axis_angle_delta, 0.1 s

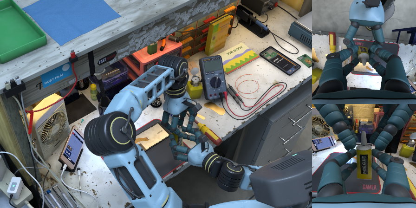R 416 236 112, 68 71 -19, 73 -68 4, 29, tips 19 -23 131, 19 23 131, -19 25 131, -19 -25 131. L 414 234 167, -20 -20 -96, -77 63 3, 24, tips 19 20 131, 19 -20 131, -19 -19 131, -19 19 131. Camera -345 278 1158, 65 3 -76, 10 -99 4

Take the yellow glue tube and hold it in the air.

right position: 0.0 0.0 0.0; gripper: 1.5; thumb: 0.0 0.3 0.0; index: 0.0 -0.4 -0.1; middle: 0.0 -0.6 -0.1; ring: 0.0 0.5 -0.1
left gripper: 2.6; thumb: 0.0 0.1 0.0; index: 0.0 0.0 0.0; middle: 0.0 -0.1 0.0; ring: 0.0 0.0 0.0
